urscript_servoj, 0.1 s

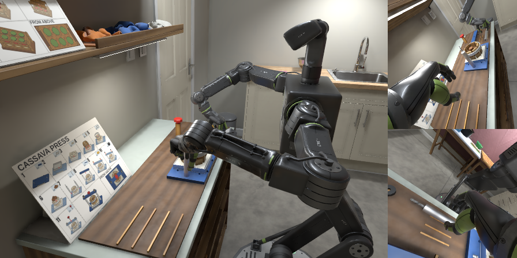R joints 95 40 -117 84 121 -96 -143, 404 -261 76, -1 0 -100, -100 0 1, 38, tips 15 21 124, 23 73 125, 7 73 125, -10 40 66, -21 40 59. L joints 107 95 -99 114 125 -56 -45, 391 332 239, 15 -21 -97, -55 79 -25, 35, tips 15 -22 124, 23 -72 125, 6 -72 125, -10 -40 66, -21 -39 60. Torso joints 432. Base. Camera 161 1078 699, 25 -88 -40, -96 -27 0
servoj([1.6636, 0.7048, -2.0500, 1.4724, 2.1086, -1.6711, -2.4878]) # right
rq_move(155) # right
set_thumb([0.015, 0.021, 0.124]) # right
set_index([0.023, 0.073, 0.125]) # right
set_middle([0.007, 0.073, 0.125]) # right
set_ring([-0.010, 0.040, 0.066]) # right
set_little([-0.021, 0.040, 0.059]) # right
servoj([1.8594, 1.6581, -1.7325, 1.9828, 2.1846, -0.9847, -0.7793]) # left
rq_move(161) # left
set_thumb([0.015, -0.022, 0.124]) # left
set_index([0.023, -0.072, 0.125]) # left
set_middle([0.006, -0.072, 0.125]) # left
set_ring([-0.010, -0.040, 0.066]) # left
set_little([-0.021, -0.039, 0.060]) # left
set_torso([0.432])
set_base([0.000, 0.000, 0.0000])

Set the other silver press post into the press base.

servoj([1.6077, 0.6888, -2.0496, 1.4365, 2.0812, -1.6393, -2.5085]) # right
set_thumb([0.015, 0.020, 0.124]) # right
set_index([0.024, 0.073, 0.125]) # right
set_little([-0.021, 0.039, 0.059]) # right
set_middle([0.006, -0.072, 0.126]) # left
set_little([-0.021, -0.039, 0.059]) # left
set_base([0.000, 0.000, -0.0001])
